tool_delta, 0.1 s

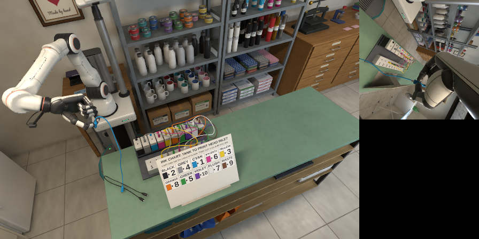R -419 644 605, 79 51 -36, 25 28 93, 0, tips 24 51 155, 26 78 157, 9 64 88, -14 62 79, -31 60 72. Base. Camera 1960, -5 73 69, 100 7 0

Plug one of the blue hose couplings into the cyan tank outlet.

R468487482509493521500t505525486i504477484m500500500r500500500l500501499 B500500500
